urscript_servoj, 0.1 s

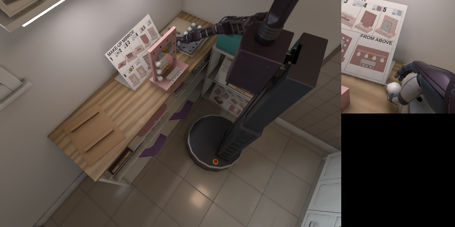R joints 42 42 -73 48 16 9 88, 601 -288 833, 33 45 -83, 94 -22 25, 39, tips 13 14 105, 20 65 106, 5 65 105, -8 33 55, -18 33 50. Torso joints 779. Base. Camera 74 592 1817, 24 -36 -90, -87 -50 -4
servoj([0.7270, 0.7302, -1.2798, 0.8360, 0.2788, 0.1611, 1.5411])
rq_move(133)
set_thumb([0.013, 0.014, 0.105])
set_index([0.020, 0.065, 0.106])
set_middle([0.005, 0.065, 0.105])
set_ring([-0.008, 0.033, 0.055])
set_little([-0.018, 0.033, 0.050])
set_torso([0.779])
set_base([0.000, 0.000, 0.0000])

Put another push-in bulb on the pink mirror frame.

servoj([0.7225, 0.6871, -1.2809, 0.7519, 0.2766, 0.2015, 1.5358])
rq_move(163)
set_thumb([0.013, 0.018, 0.105])
set_index([0.020, 0.059, 0.106])
set_middle([0.005, 0.061, 0.105])
set_ring([-0.009, 0.033, 0.054])
